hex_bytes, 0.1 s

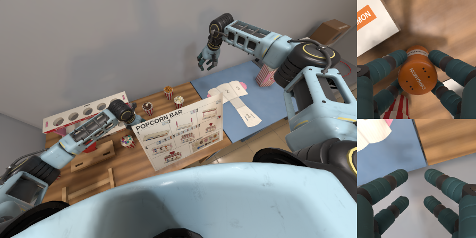R 151 446 578, -5 97 25, -99 -2 -11, 17, tips 19 -17 131, 19 17 131, -19 17 131, -19 -17 131. L -229 622 287, 1 99 14, 100 0 -9, 22, tips 19 21 131, 19 -18 132, -19 -18 132, -19 20 131. Base. Head -13 62. Camera 685, 0 88 47, 100 0 0

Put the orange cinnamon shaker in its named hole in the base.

800800800800800800D72800800800800800800800800800800800800800800800800800800F698007C37E68008547DB80084F7D68007A97DB800800800800800
